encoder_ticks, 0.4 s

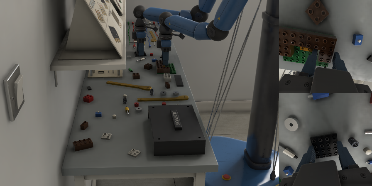R joints 15 14 81 0 -96 -21, 511 -332 800, 0 0 -100, 10 -100 0, 56. L joints -50 19 76 0 -95 50, 387 -146 807, 0 0 -100, 0 -100 0, 40. Torso joints 706. Base. Camera 575 1743 1505, -3 -91 -42, -100 3 -1
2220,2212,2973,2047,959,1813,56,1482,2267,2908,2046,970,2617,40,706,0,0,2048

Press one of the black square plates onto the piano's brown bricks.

2215,2208,3005,2046,931,1821,45,1482,2267,2911,2046,967,2617,46,707,0,0,2048
